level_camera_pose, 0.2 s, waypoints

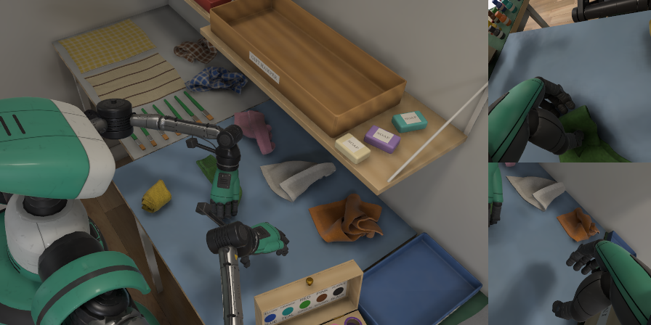R 45 963 572, 1 100 0, 75 -1 66, 60, tips 15 9 124, 21 84 125, 4 84 125, -13 85 121, -27 87 109. L -55 1073 795, 3 98 18, 17 -18 97, 36, tips 15 -21 124, 21 -72 125, 4 -72 125, -13 -71 122, -27 -74 109. Base. Camera 1092, 1 75 67, 100 -1 0
R511741393501600500575499566060t500500500i500500500m500500500r500500500l500500500 L486768449503598518517482597036t500500500i500500500m500500500r500500500l500500500 B500500500

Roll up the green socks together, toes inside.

L486768449504597525517475595021t501488498i500506499m500503499r500504500l500505500
